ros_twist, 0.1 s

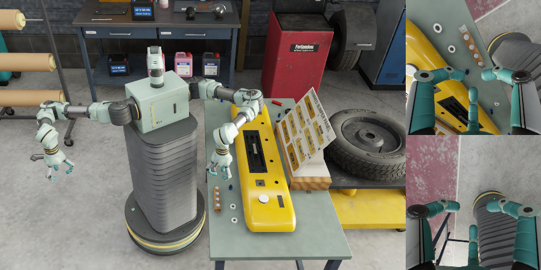R 61 -561 127, 0 0 -100, -61 79 0, 54, tips 0 -35 136, 30 17 136, -30 17 136. L 501 64 168, 0 0 -100, -49 -87 0, 34, tips 0 25 133, 22 -13 133, -21 -12 133. Base. Camera 1400 -640 1382, -63 42 -65, 54 84 2

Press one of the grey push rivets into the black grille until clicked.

right_twist: {linear: {x: -0.005, y: 0.001, z: 0.001}, angular: {x: 0.00, y: 0.00, z: 0.00}}
right_gripper: {position: 0.054}
right_thumb: {thumb_x: 0.000, thumb_y: 0.000, thumb_z: 0.000}
right_index: {index_x: 0.000, index_y: 0.000, index_z: 0.000}
right_middle: {middle_x: 0.000, middle_y: 0.000, middle_z: 0.000}
left_twist: {linear: {x: -0.005, y: 0.001, z: 0.003}, angular: {x: 0.00, y: 0.00, z: 0.00}}
left_gripper: {position: 0.034}
left_thumb: {thumb_x: 0.000, thumb_y: 0.000, thumb_z: 0.000}
left_index: {index_x: 0.000, index_y: 0.000, index_z: 0.000}
left_middle: {middle_x: 0.000, middle_y: 0.000, middle_z: 0.000}
cmd_vel: {linear: {x: 0.004, y: 0.027}, angular: {z: -0.29}}
